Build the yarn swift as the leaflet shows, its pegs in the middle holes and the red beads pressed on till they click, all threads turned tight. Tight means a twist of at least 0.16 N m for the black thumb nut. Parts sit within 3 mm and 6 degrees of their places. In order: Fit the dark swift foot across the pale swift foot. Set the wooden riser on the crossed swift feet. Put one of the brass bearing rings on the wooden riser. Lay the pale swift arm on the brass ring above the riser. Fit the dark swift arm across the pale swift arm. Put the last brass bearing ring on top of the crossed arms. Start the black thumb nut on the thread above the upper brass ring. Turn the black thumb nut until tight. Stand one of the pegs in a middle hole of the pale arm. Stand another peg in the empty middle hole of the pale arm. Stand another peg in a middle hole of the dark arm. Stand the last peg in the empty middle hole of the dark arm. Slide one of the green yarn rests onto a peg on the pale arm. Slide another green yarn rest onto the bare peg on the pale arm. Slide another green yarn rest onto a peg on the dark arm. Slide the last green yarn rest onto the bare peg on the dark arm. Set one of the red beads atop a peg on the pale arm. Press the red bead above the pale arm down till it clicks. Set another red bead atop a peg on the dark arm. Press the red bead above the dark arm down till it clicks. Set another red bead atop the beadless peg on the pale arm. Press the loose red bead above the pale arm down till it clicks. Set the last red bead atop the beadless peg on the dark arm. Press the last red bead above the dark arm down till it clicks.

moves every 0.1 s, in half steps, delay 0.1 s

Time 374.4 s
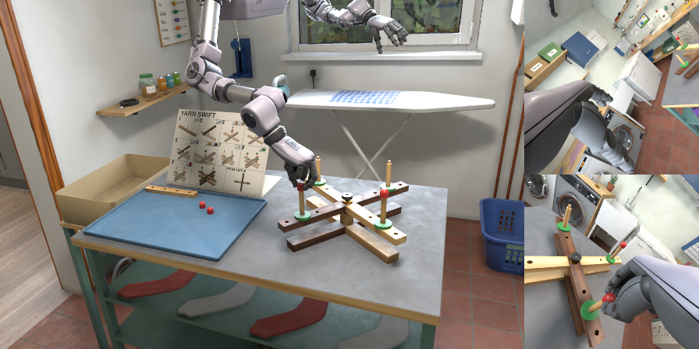C523 R514618513500600500592500461015t515532624i522561625m505562625r488542556l472540551e445555586 L615558685535591477464536586096t515512623i526395624m505394625r484394622l460398603e557523792

hold
Rt500507498i500497499m500496499r500501499
Rt500502500i500499500m500499500r500501500
Rt500499500i500501500m500501500r500499500
Rr500499501
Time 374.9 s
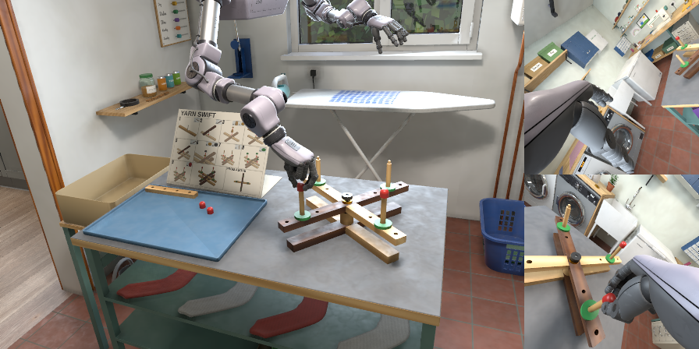C523 R514618512500600500592500461016t515531624i522561625m505563626r488543556l472540551e445555585 L615558685535591477464536586096t515512623i526395624m505394625r484394622l460398603e557523792

Rt500499500i500501500
Ri500501500m500501500
Rt500497500i500503500m500503500
Rt500494500i501507500m500506500r500499502l500499502
Rt500495500r500499505l500499504
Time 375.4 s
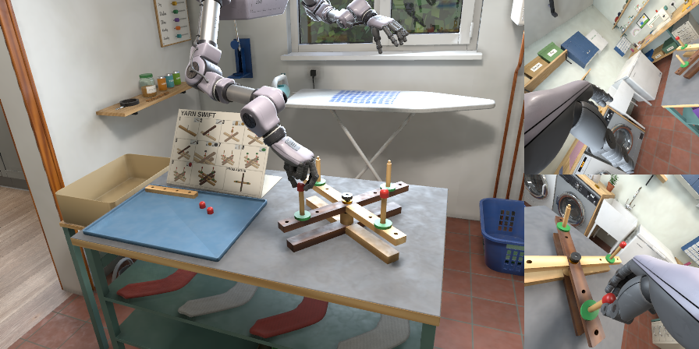C523 R514618512501600500592500461020t515529624i522563625m505565625r488542557l472540551e445555585 L615558685535591477464536586096t515512623i526395624m505394625r484394622l460398603e557523792

Rr500499506l500499505
Rr500499506l500499505
Rl500499504
Rr500500503
